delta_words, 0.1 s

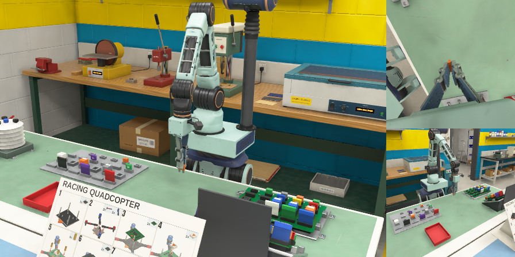R -33 629 1471, -1 100 1, -49 0 -87, 7. Base. Camera 744, 1 32 95, 100 -2 0

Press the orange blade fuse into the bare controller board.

R right 50 down 1 near 22 tipright 1 close 7 B500500500
